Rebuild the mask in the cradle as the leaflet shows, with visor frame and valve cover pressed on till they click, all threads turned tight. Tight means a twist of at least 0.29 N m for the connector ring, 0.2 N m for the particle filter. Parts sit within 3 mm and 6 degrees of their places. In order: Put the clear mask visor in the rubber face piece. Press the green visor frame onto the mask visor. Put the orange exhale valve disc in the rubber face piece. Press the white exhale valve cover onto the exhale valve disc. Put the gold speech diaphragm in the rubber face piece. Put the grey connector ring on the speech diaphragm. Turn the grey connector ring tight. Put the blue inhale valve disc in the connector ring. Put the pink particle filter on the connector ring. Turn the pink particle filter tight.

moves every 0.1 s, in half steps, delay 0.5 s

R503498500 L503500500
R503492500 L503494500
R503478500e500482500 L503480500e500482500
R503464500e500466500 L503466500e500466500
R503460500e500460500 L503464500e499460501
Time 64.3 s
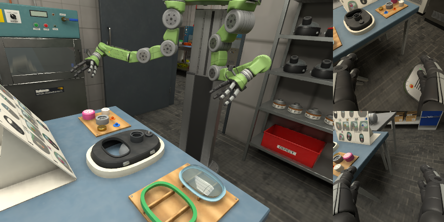C523 R372570545470551419410513541126t518426647i518574647m482574647r482426647e466541580 L567570468426566485492514599126t518574647i518426647m482426647r482574647e582555542

R503472500e500470500 L503474500e499470501
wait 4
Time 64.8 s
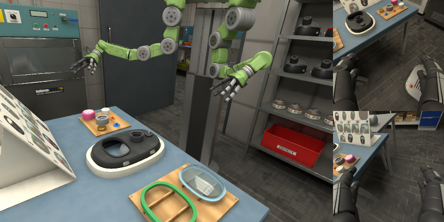C523 R372565545470551419410513541126t518426647i518574647m482574647r482426647e466537580 L566565468426566485492514599126t518574647i518426647m482426647r482574647e583552542

hold
B501501498
B507507491
B516516478
B526525464
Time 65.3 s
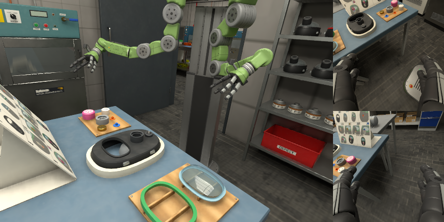C523 R372563545470551419410513541126t518426647i518574647m482574647r482426647e466534580 L566563468426566485492514599126t518574647i518426647m482426647r482574647e582548542

B535533452
B542539445
B547542439
B548543436
B546542438
B541538444
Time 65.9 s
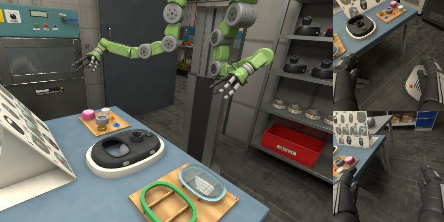C523 R372563549467551420412513545126t518426647i518574647m482574647r482426647e469534578 L564562464426566488497515599126t518574647i518426647m482426647r482574647e583548533

B536532452
B527525463
B517516477
L504496507
hold
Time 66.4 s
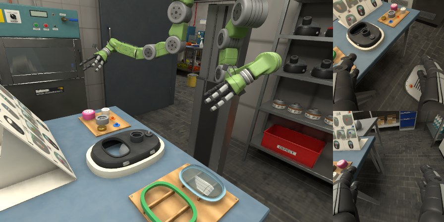C523 R379562557450551430424513564126t518426647i518574647m482574647r482426647e478534566 L545563430425566506520514597126t518574647i518426647m482426647r482574647e581548498

hold
hold
hold
hold
hold
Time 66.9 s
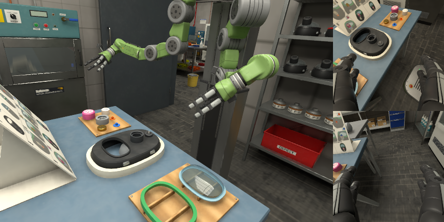C523 R382562561442551437432513573126t518426647i518574647m482574647r482426647e482534559 L533563415426566515531513594126t518574647i518426647m482426647r482574647e576548480

hold
hold
hold
hold
Lt500502499i500498499m500498499r500502499
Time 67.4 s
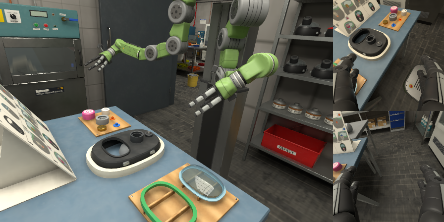C523 R382563562442551436432513572126t518426647i518574647m482574647r482426647e482534559 L533562417426566514530514594126t518574647i518426647m482426647r482574647e576548480

Lt500510495i500490495m500490495r500510495
Lt500519488i500480489m500480489r500520489
Lt500522484i500476485m500476485r500524485
Lt500517486i500481487m500481487r500519487
hold
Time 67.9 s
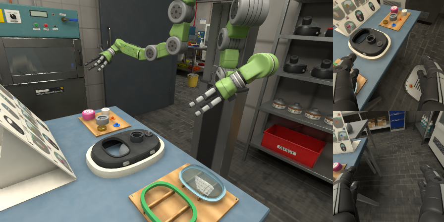C523 R382563562442551436432513572126t518426647i518574647m482574647r482426647e482534559 L533562417426566514530514594126t518574647i518426647m482426647r482574647e576548480

Li500496496m500496496r500504496
hold
Lt500499500i500500499m500500499r500500499
R511500485506494500500t500506500i500494500m500494500r500506500 L502502490493506501500t500494505i500507504m500507504r500493504
R522504464513486499500t500512500i500489500m500489500r500511500 L503504479481516503500t500488510i500513508m500513508r500487508
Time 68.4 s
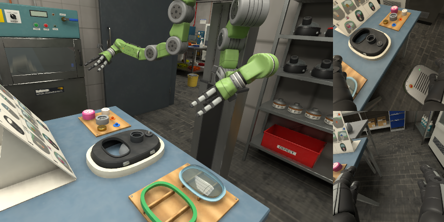C523 R382563562442551436432513572126t518426647i518574647m482574647r482426647e482534559 L533562417426566514530514594126t518596633i518404635m482404635r482596635e576548480

R536510438517480498500t500511500i500489500m500489500r500511500 L503508465473524505500t500488509i500513508m500513508r500487508
R549514416520476498500t500509499i500489499m500489499r500510499 L504512453470528505500t500488509i500512508m500512508r500488508e503516455
R555516406520474498500t500506500i500489500m500489500r500511500e520510474 L505514445468528507500t500495503i500505503m500505503r500495503e503524444
R557518404520470498500t500505500i500489500m500489500r500511500e532512458 L504516438466530506500t500484507i500523509m500523509r500477509
R557518404518468500500t500505500i500488500m500488500r500512500 L504516435461532508500t500498501i500503502m500503502r500497502
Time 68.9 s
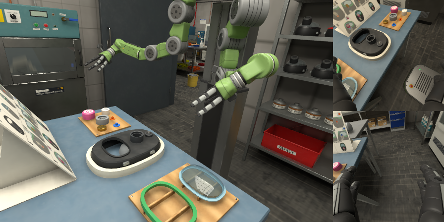C523 R382563562442551436432513572126t518426647i518573647m482573647r482427647e483534559 L533562417426566514531514594126t518600628i518399629m482399629r482601629e576548479

R557518404517464498500t500507500i500489500m500489500r500511500 L502516436458534507500t500495502i500510504m500510504r500490504
R557518404516460497500t500508500i500489500m500489500r500511500 L502516436457538500500t500502500i500495499m500495499r500505499
R557518404516458497500t500509500i500488500m500488500r500512500 L501516435455540486500t500503499i500495498m500495498r500505498
R555520403514456498500t500509500i500488500m500488500r500512500 L501514435452544476500t500504499
R554518404511454498500t500509500i500488500m500488500r500512500 L501514435452546470500
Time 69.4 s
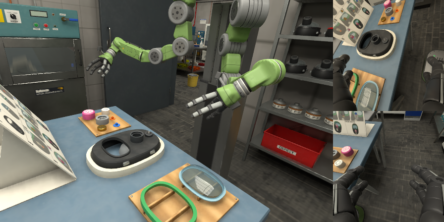C523 R394567540458564436417502556094t518443647i518553647m482553647r482447647e490537548 L533566404426566515552541575126t518582641i518419641m482419641r482581641e577552467

R555520406510452496500t500509500i500488500m500488500r500512500 L500514436455550468500
R557520404507452496500t500511500i500488500m500488500r500513500 L498514438458552465500i500499500m500499500r500501500
R555520403502454496500t500512500i500488500m500488500r500512500 L499518439462552467500
R555520403499456496500t500512500i500494500m500494500r500506500 L501522441468552467500
R555518406499460496500t500512500i500496500m500496500r500504500 L501528443473550470500
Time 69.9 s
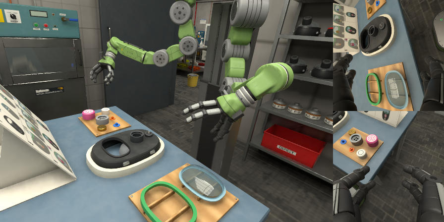C523 R409573515481574436403496525064t518456647i518536647m482536647r482464647e496538540 L533571387435575514575559531126t518582642i518420642m482420642r482580642e577553449

R557520404497462497500t500504499i500493498m500493498r500508498 L499534448478548472500
R555522406495464497500t500515494i500475489m500475489r500525489 L500538457480546472500
R554526410493466495500t500504500i500501500m500501500r500499500 L499540472485544474500
R544526423493470495500t500509498i500492497m500492497r500508497 L500538484487540474500
R532528445492472497500t500497503i500513505m500510504r500490504 L499530493492538475500
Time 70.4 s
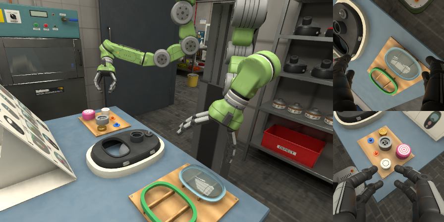C523 R424578490509578438401499484030t518473647i518519647m482519647r482481647e495537534 L533576370465593508589536473126t518582642i518418642m482418642r482582642e572545435

R519522470492480497500 L500518500494528481500
Ri500509503
R503500500
hold
Rr500499500
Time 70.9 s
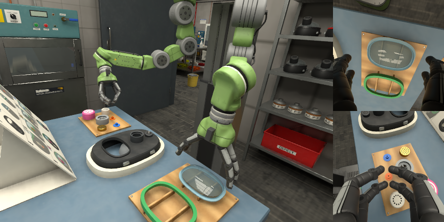C523 R438585466530576442411501454007t518486645i518509644m482509644r482491644e492538527 L533587359491600503575508434126t518582642i518418642m482418642r482582642e566543428

hold
L500502500
L497514503
L496526504497502500500
L498532504
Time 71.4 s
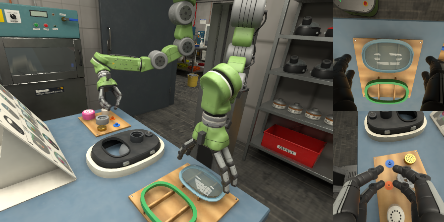C523 R440588462537573442415500447017t518483647i518517646m482517647r482484647e490539525 L533589359500600501567501425126t518582642i518418642m482418642r482582642e564543428

L500532503
L501528501
L501520501
hold
hold
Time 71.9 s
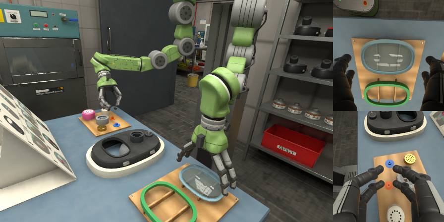C523 R440588462536573442415500447017t518483647i518517647m482517647r482483647e490539525 L533592359500600500566500425126t518582642i518418642m482418642r482582642e564544428

hold
hold
hold
L503498503
hold
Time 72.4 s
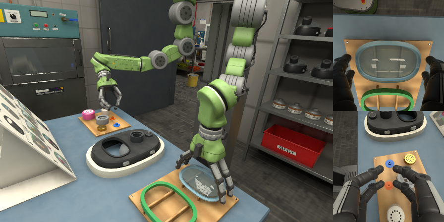C523 R440588462536573442415500447017t518483647i518517647m482517647r482483647e490539525 L533598359500600500566500425126t518582642i518418642m482418642r482582642e565547429

hold
Lt500499501i500501501m500501501r500499501
Lt500493504i500506504m500506504r500494504
Lt500488505i500512505m500512505r500488505
Lt500489504i500514504m500514504r500486504
Lt500493501i500512501m500512501r500488501
Lt500501499i500501500m500501500r500499500
Li500508504m500509504r500491504
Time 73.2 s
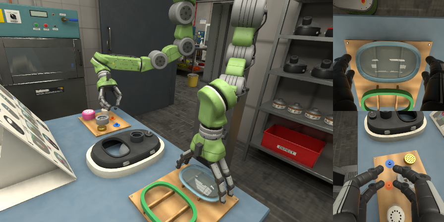C523 R440588462536573442415500447017t518483647i518517647m482517647r482483647e490539525 L533598360500600499566500425126t518582642i518418642m482418642r482582642e565547429

Lt500495502i500518506m500518506r500481506
Lt500490504i500525506m500525506r500475506
L501484501500504500500m500523504r500474505
L501460501500508500500t500491503i500522504m500521504
Re499508499 L487440506500528500500i500520504
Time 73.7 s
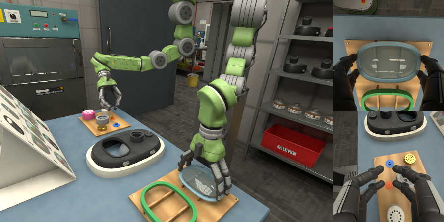C523 R440588462536573442415500447017t518483647i518517647m482517647r482483647e490539525 L533598360500600499566500425126t518572646i518429645m482429645r482571645e565547429

L466434516500552500500m500520504
L442444528500572500500
L424462535501580499500
L416478538501588499500
L414490536500594500500
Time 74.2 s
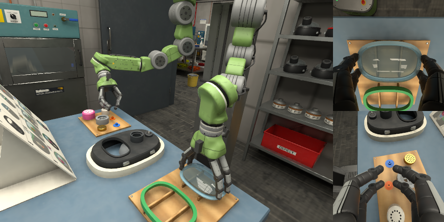C523 R440588462536573442415500447017t518483647i518517647m482517647r482483647e490539525 L533595360500600500564500423125t519573646i518432648m482432648r482571647e565545429

L413496537500602500500
L414498539500608500500
L414498539500612503500
L414496539500616503500
L414496539500614503500
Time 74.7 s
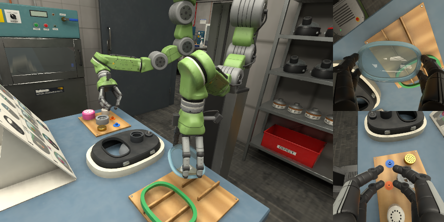C523 R440588462536573442415500447017t518483647i518517647m482517647r482483647e490540525 L517583366500600500507500400124t519572647i518432648m482432648r482571647e559538429

L414498539501612501500
L413500537501608501500
L413500537500602503500
L417506536500594503500t499491502r501473505
L423512534500586503500
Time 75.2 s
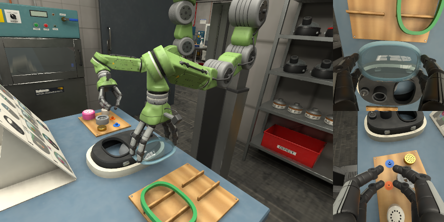C523 R440588462536573442415500447017t518483647i518517647m482517647r482483647e490540525 L494583376501600500420500440124t519572647i518432648m482432648r482571647e549533429

L439520528500580503500
L461526519500574503500
L484522509500554503500
L497508503500526503500
hold
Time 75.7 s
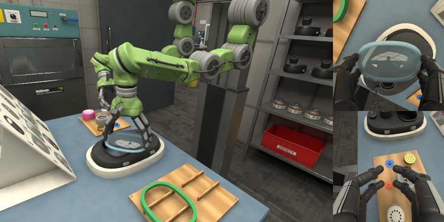C523 R440588462536573442415500447017t518483647i518517647m482517647r482483647e490540525 L471583386501600500405501530124t519572646i518432648m482432648r482571647e535526428

hold
hold
hold
hold
L501500499
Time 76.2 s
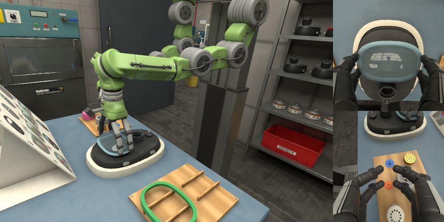C523 R440588462536573442415500447017t518483647i518517647m482517647r482483647e490540525 L461588390501600500434500575124t519572646i518432648m482432648r482571647e529524429

hold
hold
Lt499490503i501519504m501519504r501472506
L504502499499500501500
L506508500
L506510500497500500500
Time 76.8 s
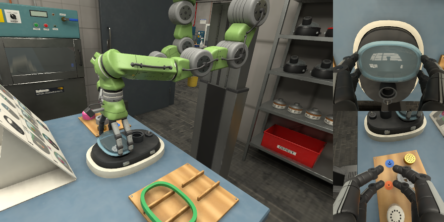C523 R440588462536573442415500447017t518483647i518517647m482517647r482483647e490540525 L461589390500600500434500575124t519572646i518432648m482432648r482571647e529524429

L503508500
L503508500
L501508501
L503506500
hold
hold
